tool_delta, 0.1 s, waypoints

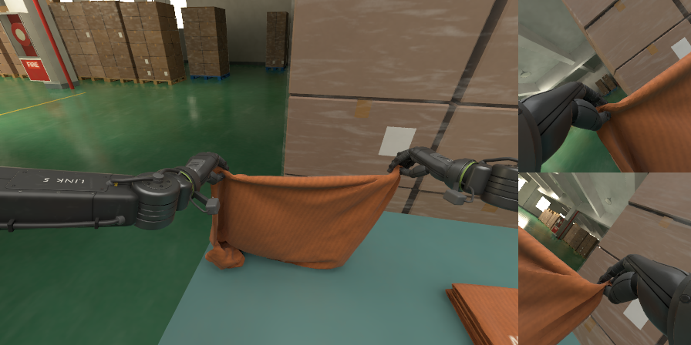R 331 289 466, -32 76 56, -23 -64 73, 0, tips 7 44 100, 19 44 105, 0 50 107, -10 40 103, -23 42 92. L -88 290 444, 26 76 60, -16 64 -75, 0, tips 14 -43 101, 20 -53 107, 3 -49 105, -11 -43 102, -23 -44 92. Base. Head -3 32. Camera 631, 0 53 85, 100 0 0

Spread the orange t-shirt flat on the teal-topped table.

R507428525512500502501t510524484i497483491m504486493r500501500l500501500 L508572525487500498500t504478485i497526489m501509496l500499500 E496500
